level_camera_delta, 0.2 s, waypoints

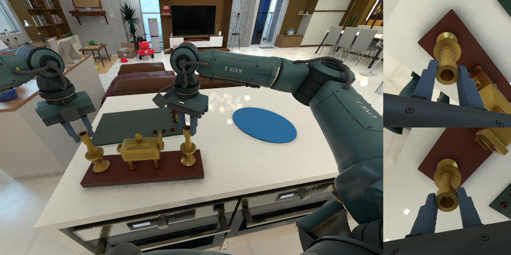R -12 298 372, 1 100 0, -84 1 54, 29. L -324 299 344, 0 100 0, 76 0 65, 29. Base. Head -22 38. Camera 487, 0 62 79, 100 0 0

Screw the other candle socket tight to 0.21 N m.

R500500499502557501471 L500500500499557500471 B500500500
